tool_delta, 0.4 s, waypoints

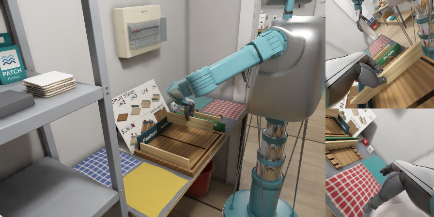R 462 530 1552, 0 100 0, -92 0 40, 96, tips 15 -12 123, 21 106 124, 4 106 125. L 114 600 1166, 3 100 4, -55 5 -83, 4, tips 15 -36 124, 21 -55 125, 4 -56 126. Base. Camera 742, -2 42 91, 100 4 0

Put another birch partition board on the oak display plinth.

R499500500500500502500 L497561523495501500496t501488496i499508497m500505498 B500500500
